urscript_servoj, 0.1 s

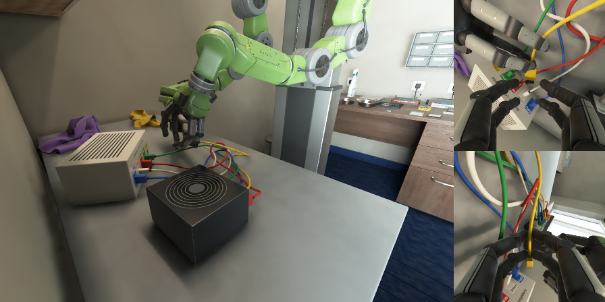R joints 8 -20 66 34 94 -91 -82, 534 -35 90, 29 86 -42, -11 46 88, 0, tips 18 -8 147, 18 8 147, -18 9 144, -18 -9 144. L joints -13 -2 57 51 53 -102 -30, 589 -12 130, 26 -43 -87, -16 87 -47, 32, tips 18 24 146, 18 -24 146, -18 -24 147, -18 24 146. Torso joints 747. Base. Camera 858 468 325, -63 -66 -41, -72 69 -2
servoj([0.1382, -0.3453, 1.1513, 0.5910, 1.6356, -1.5875, -1.4352]) # right
rq_move(254) # right
set_thumb([0.018, -0.008, 0.147]) # right
set_index([0.018, 0.008, 0.147]) # right
set_middle([-0.018, 0.009, 0.144]) # right
set_ring([-0.018, -0.009, 0.144]) # right
servoj([-0.2266, -0.0428, 1.0033, 0.8909, 0.9229, -1.7813, -0.5290]) # left
rq_move(190) # left
set_thumb([0.018, 0.024, 0.146]) # left
set_index([0.018, -0.024, 0.146]) # left
set_middle([-0.018, -0.024, 0.147]) # left
set_ring([-0.018, 0.024, 0.146]) # left
set_torso([0.747])
set_base([0.000, 0.000, 0.0000])

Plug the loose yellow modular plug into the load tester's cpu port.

servoj([0.1385, -0.3410, 1.1487, 0.5882, 1.6354, -1.5878, -1.4355]) # right
rq_move(255) # right
set_index([0.018, 0.009, 0.147]) # right
set_middle([-0.018, -0.008, 0.135]) # right
set_ring([-0.018, 0.008, 0.135]) # right
servoj([-0.2340, 0.0386, 0.9512, 0.8839, 0.9412, -1.7624, -0.7399]) # left
rq_move(189) # left
set_ring([-0.018, 0.023, 0.147]) # left
set_base([0.000, 0.000, -0.0002])
